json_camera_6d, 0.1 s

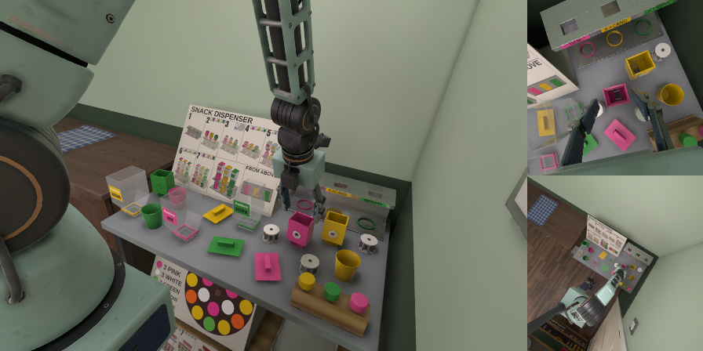R 95 85 652, 14 70 70, 84 29 -45, 74. Base. Camera 506, 5 -88 -48
{"arm": {"position": [0.095, 0.085, 0.652], "rotation": [0.521, -0.654, 0.548, 0.842, 0.291, -0.453], "gripper": 0.074}, "base": [0.000, 0.000, 0.000]}

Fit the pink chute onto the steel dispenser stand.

{"arm": {"position": [0.095, 0.089, 0.657], "rotation": [0.521, -0.653, 0.549, 0.842, 0.291, -0.453], "gripper": 0.074}, "base": [0.000, 0.000, 0.000]}
